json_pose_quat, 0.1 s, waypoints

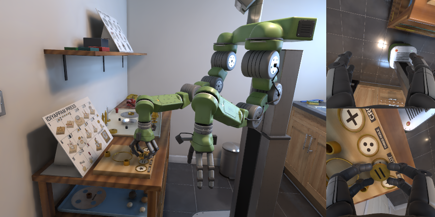R 549 132 903, 0 0 -100, -82 58 0, 28, tips 19 -23 130, 18 21 130, -18 21 130, -18 -23 131. L 357 393 987, 0 0 -100, 0 -100 0, 126, tips 18 74 147, 18 -74 147, -18 -74 147, -18 74 147. Base. Camera 552 999 1378, -10 -96 -26, -100 9 4
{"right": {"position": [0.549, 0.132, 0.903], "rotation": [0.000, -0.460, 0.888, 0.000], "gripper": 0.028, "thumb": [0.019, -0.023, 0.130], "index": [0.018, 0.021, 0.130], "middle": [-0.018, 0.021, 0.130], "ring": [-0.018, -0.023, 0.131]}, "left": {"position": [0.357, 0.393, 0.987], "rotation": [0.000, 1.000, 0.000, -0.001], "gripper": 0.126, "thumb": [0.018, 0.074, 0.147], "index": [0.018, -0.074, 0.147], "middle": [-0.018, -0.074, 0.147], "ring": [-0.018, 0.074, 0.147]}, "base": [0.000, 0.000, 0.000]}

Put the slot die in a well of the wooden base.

{"right": {"position": [0.549, 0.132, 0.899], "gripper": 0.013, "thumb": [0.019, -0.022, 0.130], "index": [0.018, 0.016, 0.128], "middle": [-0.018, 0.016, 0.128], "ring": [-0.018, -0.014, 0.127]}, "left": {"position": [0.357, 0.392, 0.987], "rotation": [0.000, 1.000, 0.000, 0.000]}}
